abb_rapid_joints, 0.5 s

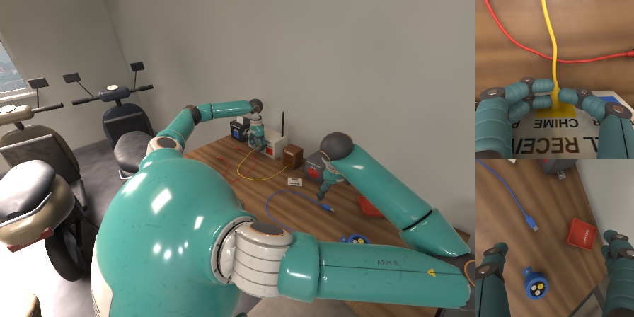R joints 81 66 -31 134 -108 102 -82, 469 -173 149, 51 9 -86, 81 -39 44, 126, tips 0 -75 146, 12 74 147, -12 74 147. L joints 91 72 -64 85 91 -89 -60, 564 328 33, 1 0 -100, 7 100 0, 4, tips 0 12 129, 12 -9 130, -12 -10 131. Torso joints 420. Base. Camera -81 -408 622, 48 69 -55, 79 -61 -8
T_ROB_R: MoveAbsJ [80.8,66.3,-31.1,134.1,-108.4,101.9,-81.9], vmax, fine, tool0;
T_ROB_R: g_MoveTo 126.1;
T_ROB_R: Set_thumb [0.0,-74.9,145.6];
T_ROB_R: Set_index [11.5,73.7,146.7];
T_ROB_R: Set_middle [-11.5,73.7,146.7];
T_ROB_L: MoveAbsJ [90.9,72.0,-63.5,85.0,90.7,-89.3,-60.3], vmax, fine, tool0;
T_ROB_L: g_MoveTo 4.2;
T_ROB_L: Set_thumb [0.0,12.1,128.6];
T_ROB_L: Set_index [11.5,-8.7,129.7];
T_ROB_L: Set_middle [-11.5,-9.7,130.5];
Set_torso [420.1];
Set_base [0.0,0.0,0.0];

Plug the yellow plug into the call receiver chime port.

T_ROB_L: MoveAbsJ [90.7,72.4,-63.4,85.8,90.9,-89.3,-60.0], vmax, fine, tool0;
T_ROB_L: g_MoveTo 19.8;
T_ROB_L: Set_thumb [0.0,19.7,129.8];
T_ROB_L: Set_index [11.5,-19.0,130.8];
T_ROB_L: Set_middle [-11.5,-18.9,130.6];
